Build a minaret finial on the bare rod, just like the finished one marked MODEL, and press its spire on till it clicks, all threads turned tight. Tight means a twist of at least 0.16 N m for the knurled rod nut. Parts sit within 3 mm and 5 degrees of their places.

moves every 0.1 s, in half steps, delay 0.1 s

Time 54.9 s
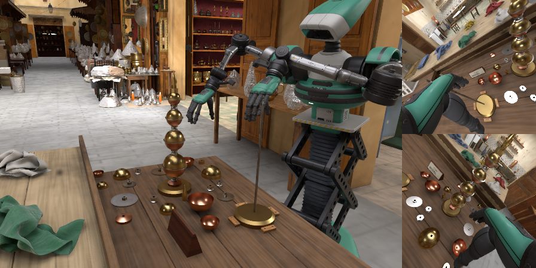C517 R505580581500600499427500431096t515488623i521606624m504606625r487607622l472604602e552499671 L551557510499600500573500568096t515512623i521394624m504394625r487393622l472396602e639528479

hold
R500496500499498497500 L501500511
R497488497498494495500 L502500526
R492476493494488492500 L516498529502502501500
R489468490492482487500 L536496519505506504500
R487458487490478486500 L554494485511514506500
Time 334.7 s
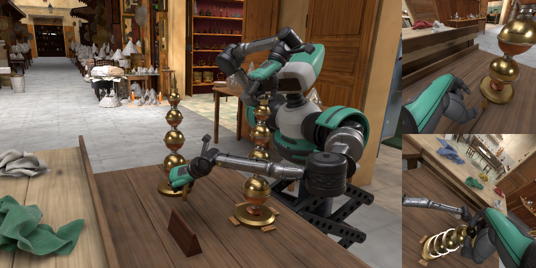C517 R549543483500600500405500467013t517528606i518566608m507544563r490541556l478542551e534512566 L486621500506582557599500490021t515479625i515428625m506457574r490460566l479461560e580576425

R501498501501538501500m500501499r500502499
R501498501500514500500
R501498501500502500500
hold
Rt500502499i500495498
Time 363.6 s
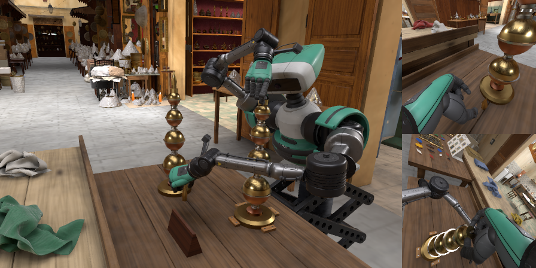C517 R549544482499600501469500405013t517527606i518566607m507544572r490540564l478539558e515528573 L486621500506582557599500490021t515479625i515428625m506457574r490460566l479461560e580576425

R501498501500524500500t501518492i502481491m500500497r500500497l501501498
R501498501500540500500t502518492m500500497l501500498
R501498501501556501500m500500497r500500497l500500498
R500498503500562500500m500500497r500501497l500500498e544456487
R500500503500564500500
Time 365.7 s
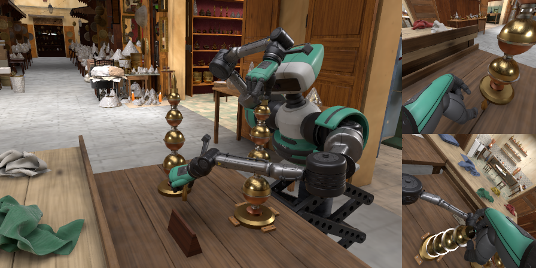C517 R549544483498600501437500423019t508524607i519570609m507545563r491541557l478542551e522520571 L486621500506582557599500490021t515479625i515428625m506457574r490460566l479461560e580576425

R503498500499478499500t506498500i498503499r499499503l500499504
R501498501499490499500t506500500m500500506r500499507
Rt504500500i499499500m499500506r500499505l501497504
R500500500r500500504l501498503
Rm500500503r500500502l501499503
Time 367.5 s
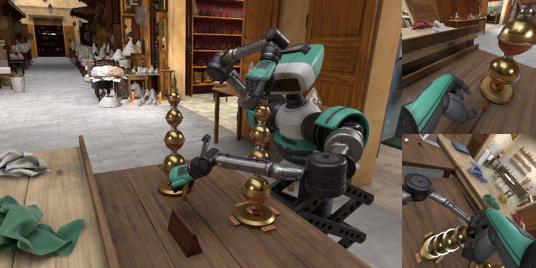C517 R549544482499600501435500424013t514527606i517566607m507544568r490540561l479539555e523520570 L486621500506582557599500490021t515479625i515428625m506457574r490460566l479461560e580576425

R503500500500560500500t506518492m500500497r500501497l500501498
R503500500500560500500
R504502499500550500500m500500497l500501498
R506502497501540501500t509517492m500501498r499501499
R504502499501524501500
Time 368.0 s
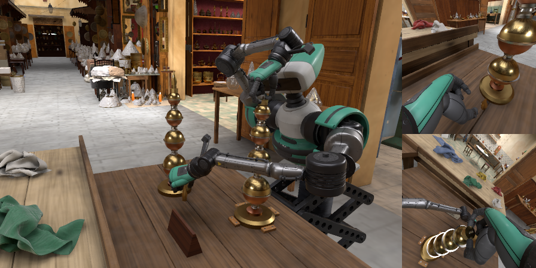C517 R549544483499600500408499460011t510528606i524564608m507544564r490541558l479540552e531514566 L486621500506582557599500490021t515479625i515428625m506457574r490460566l479461560e580576425

hold
Rt513517491i497482490r500501499l500501499
hold
Rt509513494i497483491l500501500
R501502499t504504498i498495498l500500501
R501500499t500499500i500501500r500499501l500499501
Rt500498500
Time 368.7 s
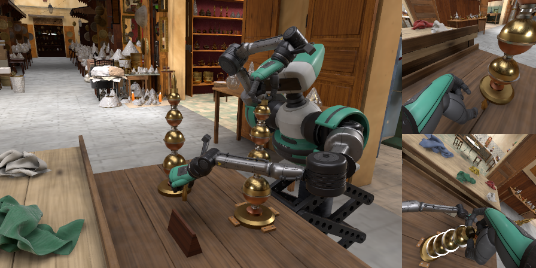C517 R549543483498600500405499469011t509529607i524565608m507545563r490542556l478542551e533513564 L486621500506582557599500490021t515479625i515428625m506457574r490460566l479461560e580576425

Rt500497500i501502500
R500496500500494500500t499497500i500503500
R500490500500486500500t502494500i498506500m500499503r500500502l501500502
R499482501500478500500t504494501i496507500m500499507l501500503e492500517
R499478501500470500500t506496500i495505500m500498507r500500504l501499503
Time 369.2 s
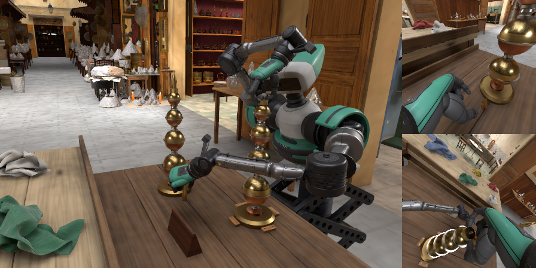C517 R549542482498600501408499461021t511522607i523571608m507544566r490541559l478541553e532513565 L486621500506582557599500490021t515479625i515428625m506457574r490460566l479461560e580576425

R494476503500464500500t505498500i495502500m500500506r500499504l501497503
R486480506499464499500m500500504r500500502l501498503
R465496516496468496500t502500500i498500500m500501503r500500502
R442512525494472492500i498500499r500500502l500500502
R421530532493474490500
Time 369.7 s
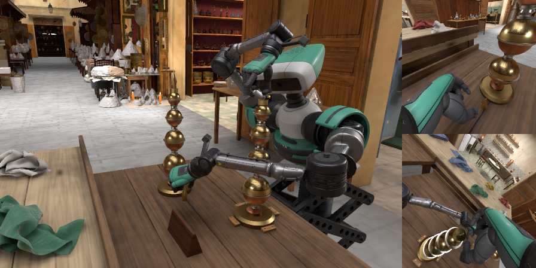C517 R544539485500600499422500437023t516520607i517574608m507544573r490541563l479538557e525517571 L486620500506582557599500490021t515479625i515428625m506457574r490460566l479461560e580576425

R411542536490478487500m500500501r500500502e434566578
R413548549490480485500r500500502l500501501e443572590
R424548563490480485500
R443544581490480487500l500501501
R463540595491480486500 L501500501
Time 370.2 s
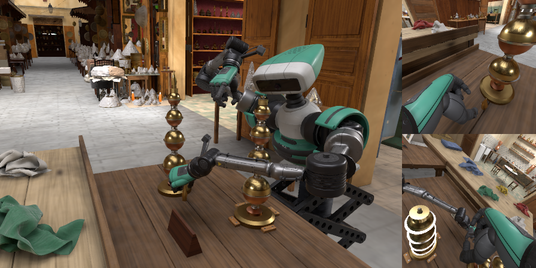C517 R523550497514599492437502422023t516520607i516574607m507544574r490540566l479539559e509535593 L486621500506582557599500490021t515479625i515428625m506457574r490460566l479461560e580576425

R483532603491480486500 L501508507
R498526608491480486500e524562616 L503520514
R511520609491480486500e539554614 L503534525
R518516607491480483500e552550607 L503544534
R519514603493480485500 L505550535
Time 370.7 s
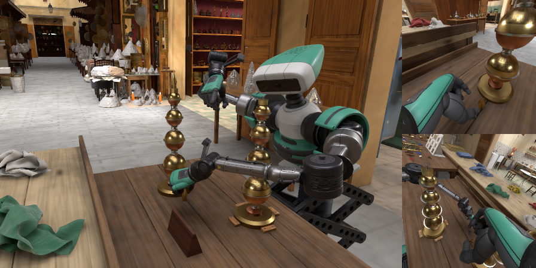C517 R521558525528595487453502412023t516520607i516574607m507544574r490540566l479539559e512554624 L486626504506582557599500490021t515479625i515428625m506457574r490460566l479461560e579577426

R519514595493482487500 L505552535
R516510575494486489500 L503538528
R512506551497490492500 L503526520
R507502524500494494500 L501512507
hold
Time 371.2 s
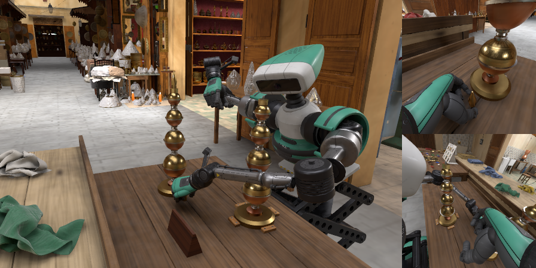C517 R526561545538591486465500407023t516520607i516574607m507544574r490540566l479539559e528563644 L487636511506582557599500490021t515479625i515428625m506457574r490460566l479461560e575582429

L500500500
R500498500
hold
hold
Lt500492500i500504500
Lt500487500i500510501
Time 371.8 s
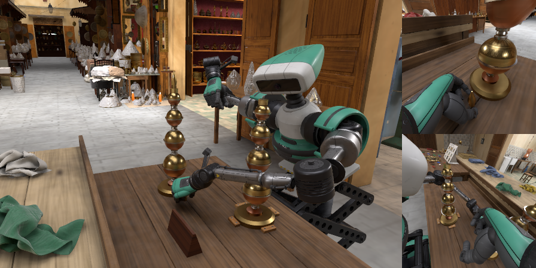C517 R526561545539591486465501406023t516520607i516574607m507544574r490540566l479539559e528563645 L487637511506582557599500490021t515478625i515428625m506457574r490460566l479461560e575582430

Lt500487500i500511501
Lt500495500i500508500
Lt500498499i500504499
Lt500493497i501508497m500500499r500500499l500500499
Lt501488496i502512496m500500497r500500497l500500497
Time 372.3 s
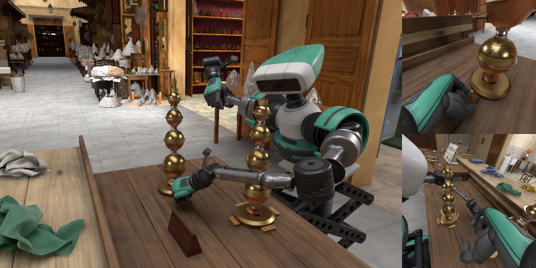C517 R526561545539591486465501406023t516520607i516574607m507544574r490540566l479539559e528563645 L487637511506582557599500490008t515469625i515437626m506457574r490460566l479461560e575582430

Lt501485495i502514495l501500497
Lt502486496m500500497r500500497
Li502513496m500500497r500500497l501499498
L500492500m500500497l501500498
L500478500m500500497r500500497l500500498
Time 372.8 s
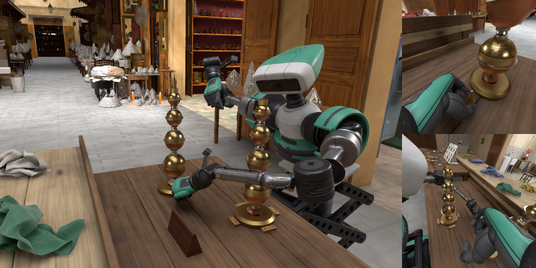C517 R526561545539591486465501406023t516520607i516574607m507544574r490540566l479539559e528563645 L487637511506582557599500490006t515468624i515438625m507456570r490460562l479460556e575582430

L503458497m500500497r500500497l500500498
L507438493
L514422483500502500500m500500497r500499497l500499498
L524412470500506500500e531464474
L531408460500510500500e538466473
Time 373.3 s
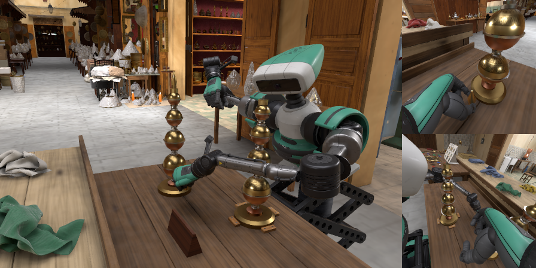C517 R526561545539591486465501406023t516520607i516574607m507544574r490540566l479539559e528563645 L489622509506582557599500489007t515468624i515438625m507456565r490459558l479460553e577578427

L532406456500514500500m500499498r499499499l500499499e538472476
L535406456501514499500e538476478
L535406456501514499500e535476481
L534406454500514500500r500498499e532476484
L534406454500516500500e528478488
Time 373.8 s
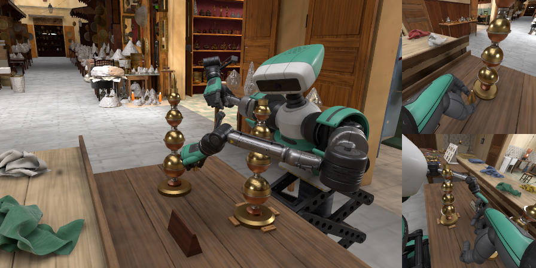C517 R526561545539591486465501406023t516520607i516574607m507544574r490540566l479539559e528563645 L498598497512582556598500478007t515468624i515438625m507455563r490458556l478458551e588570421

L534406454501516499500e527478490
L535404456501514499500
L535408456501514499500
L534406454500514500500
L536406454500514500500
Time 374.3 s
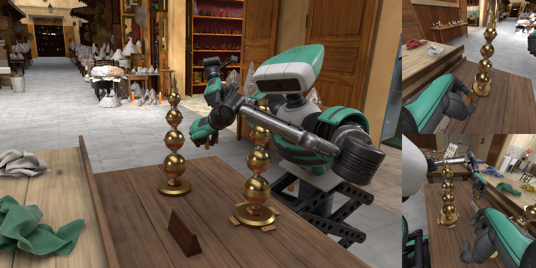C517 R526561545539591486465501406023t516520607i516574607m507544574r490540566l479539559e528563645 L508573485519582554594500466007t515468624i515438625m507455563r490457556l478458551e594564418

L539406457501514499500e507470501
L542408463501514499500e509466503
L546408467500514500500
L553408474500514500500
L561412481499514499500
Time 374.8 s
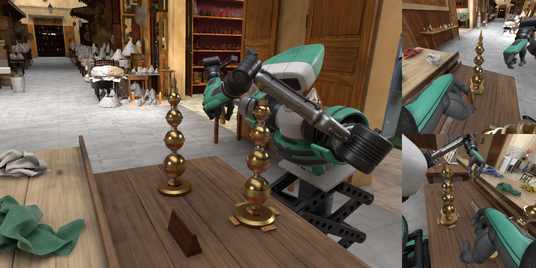C517 R526561545539591486465501406023t516520607i516574607m507544574r490540566l479539559e528563645 L519549474525582551589501455007t515468624i515438625m507455563r490457556l478458551e597556418

L566418492499514499500
L574424505501514499500
L574434513501512499500e518478501
L567450518499512499500e518480501
L555464518500510500500e514488500
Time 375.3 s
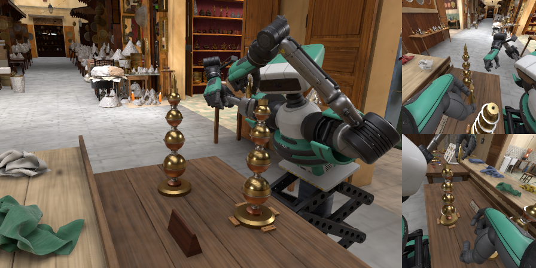C517 R526561545539591486465501406023t516520607i516574607m507544574r490540566l479539559e528563645 L538529474531582548584500445007t515468624i515438625m507455563r490457556l478458551e600550419

L538478515501506499500e513496498
L523486511501504499500
L510494504
hold
hold
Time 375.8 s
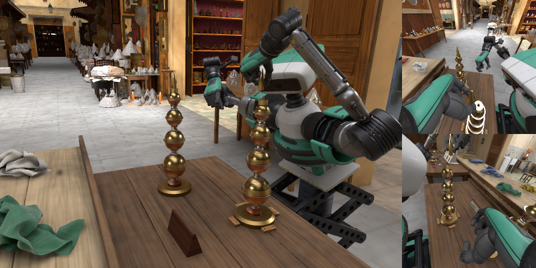C517 R526561545539591486465501406023t516520607i516574607m507544574r490540566l479539559e528563645 L546525477533582546581500442007t515468624i515438625m507455563r490457556l478458551e602548419

L509502511500500497500
L514504522499500496500
L516506524
L513510518499500499500
L509512508
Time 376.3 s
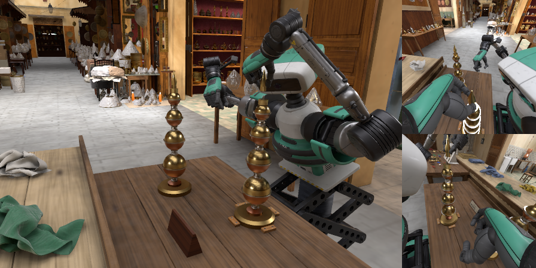C517 R526561545539591486465501406023t516520607i516574607m507544574r490540566l479539559e528563645 L548527481535582546581498442007t515468624i515438625m507455563r490457556l478458551e603549418

L504514504
L501514501
L500514500
L500512500
L501512501
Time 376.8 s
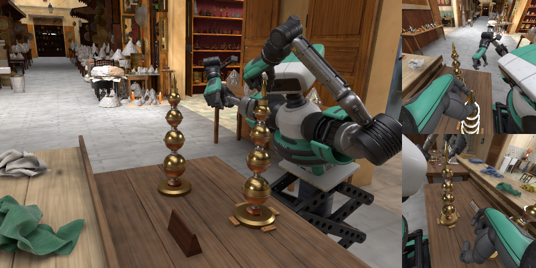C517 R526561545539591486465501406023t516520607i516574607m507544574r490540566l479539559e528563645 L549531482535582546581498442007t515468624i515438625m507455563r490457556l478458551e605550418

L501508501
hold
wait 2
Lt502488496i502510497
Lt501499501i501497502m499503511
Lt500515503i503478503m498494540r500502502l500500501
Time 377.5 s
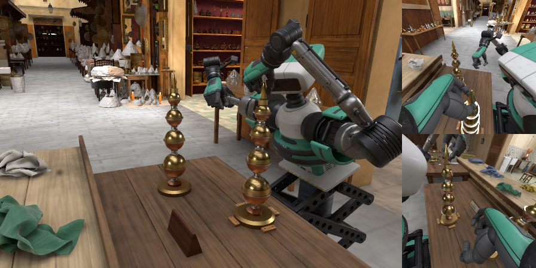C517 R526561545539591486465501406023t516520607i516574607m507544574r490540566l479539559e528563645 L549532482535582546581498442007t515468624i515437626m507455563r490457556l478458551e605551417

Lt499533501i505466500m497461558r500501504l501501504
Lt500539498m499439547r500503507l501503504
Li506479496m501446521r500501507l500501503
Lt500515497i504489497
Lt500507498m502490499r500499503l500500502
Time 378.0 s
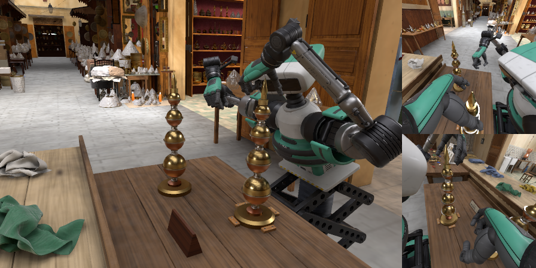C517 R526561545539591486465501406023t516520607i516574607m507544574r490540566l479539559e528563645 L549532482535582546581498442096t515509624i523397625m505398625r490460564l478460556e605551417

Lm501496500r500500502
hold
L501500499499500501500t500491501i500508501m500506500l501500503
L503498500493500504500t500485502i500514501m500512500
L503496503487500510500t500484501i500515501m500512500l500500502
L504494504480500514500t500487500i500513500m500512500
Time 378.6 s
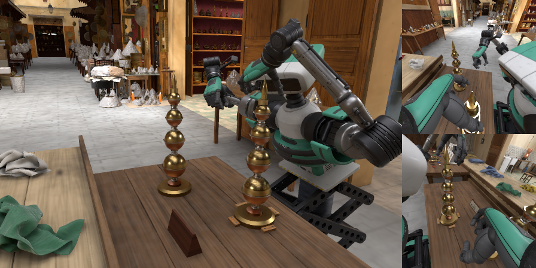C517 R526561545539591486465501406023t516520607i516574607m507544574r490540566l479539559e528563645 L549532482533584543581498442082t515501624i524406625m506403625r490460566l479461560e605550418

L504494504475500517500t500488500i500512500m500512500
L504492504472500520500t500487500i500512500m500512500e507474507
L504492504472500523500t500487500i500512500m500512500
L507492504472500523500t500490500i500512500m500512500
L507494504470500521500t500491500i500505500m500512500
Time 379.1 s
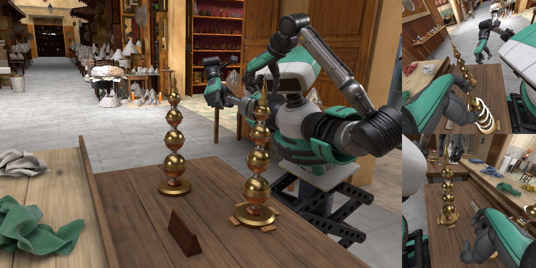C517 R526561545539591486465501406023t516520607i516574607m507544574r490540566l479539559e528563645 L549531482519595524582498442047t515483624i524424625m506419625r490460566l478461560e606545419

L506494506472500520500t500498500i500504500m500505500
L506494506478500517500t500497500i500502500m500505500
L503496503483500514500m500501500
L501498501489500509500t501490498i499506499m500506499r500500498l501500498
Lt500499500i500501500m500501500r500501500l501500500
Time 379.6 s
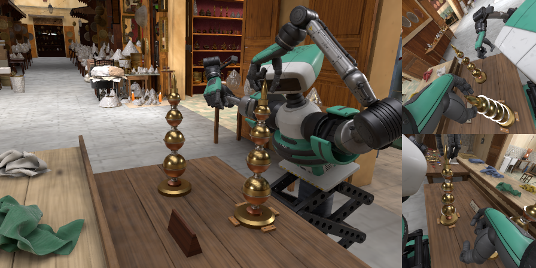C517 R526561545539591486465501406023t516520607i516574607m507544574r490540566l479539559e528563645 L550530482502600502582500442030t515476624i524432625m506431625r490460566l478461560e606541421

Lt500501500i500499500r500500501
Lr500500501l500500501
hold
Lt500496500i500505500m500504500
Lt500490500i500510500m500510500
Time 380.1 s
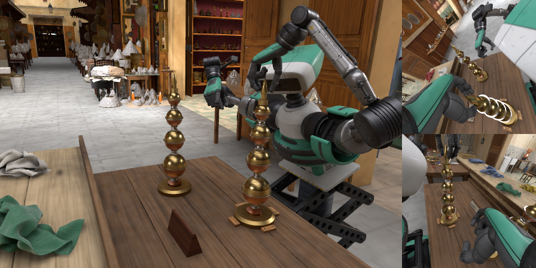C517 R526561545539591486465501406023t516520607i516574607m507544574r490540566l479539559e528563645 L550530482500600500582499443026t515474624i523433625m506433625r490460566l479461560e606541421

Lt500494499i500502499m500503499r500500499l500500499
Lt501485495i499506497m500506497r500500497l500500498
L503500500t503476489i498511495m499509494l500500497
Lt503473488i498515495m499512494r500500497l501500497
Lt502480492i498513496m499512495r500500497
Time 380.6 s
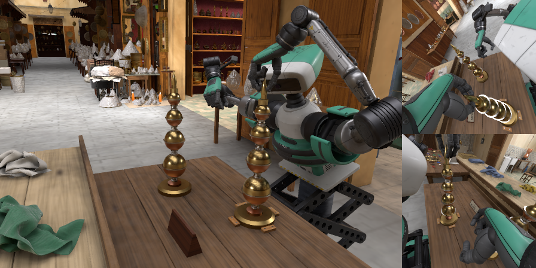C517 R526561545539591486465501406023t516520607i516574607m507544574r490540566l479539559e528563645 L550530482500600500582500443012t515463622i524437625m506438624r490460563l479461557e606541421

Lt502486495i498512497m500510496r500500497l501499498
Lr500500497l500500498
Lt503485495r500500497l500500498
Ll500500498
Lr500499497l500499498
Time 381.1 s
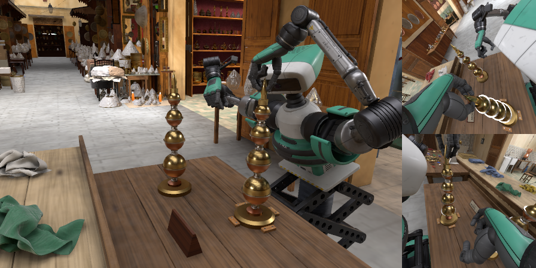C517 R526561545539591486465501406023t516520607i516574607m507544574r490540566l479539559e528563645 L550530482500600500582500443012t515465623i524438625m506439624r490460559l479460554e606541421

hold
hold
L501504499499502501500t502483494r499499499l500499499
L500508497
L500512497t503480492i498512496m500510495r499499499l500499499
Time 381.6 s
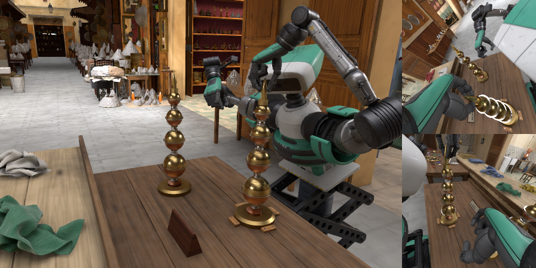C517 R526561545539591486465501406023t516520607i516574607m507544574r490540566l479539559e528563645 L550530482499600500581500442012t515465623i524438625m506439624r490459557l478459552e607541421

L501516499t503477490i498514495m500512494r500498499
L500518497t504474488i497515494m500513493
L499520499t504475489
Lt504474488i497514495m499512495
hold
